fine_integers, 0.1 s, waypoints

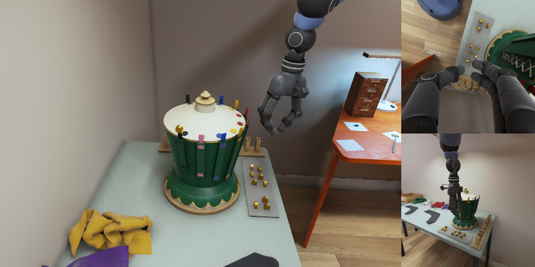R 615 -118 215, 4 5 -100, 64 76 6, 13, tips 0 -18 176, 15 17 178, -15 17 178. Base. Camera 371 604 619, 51 -69 -52, -79 -61 3
61459,-11756,21498,10675,29319,930,1283,0,-1824,17638,1517,1724,17847,-1517,1695,17824,0,0,0

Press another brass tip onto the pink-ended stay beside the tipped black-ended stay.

63653,-11326,13498,10786,29241,976,1224,0,-1757,17660,1517,1769,17831,-1517,1686,17829,28,-28,1
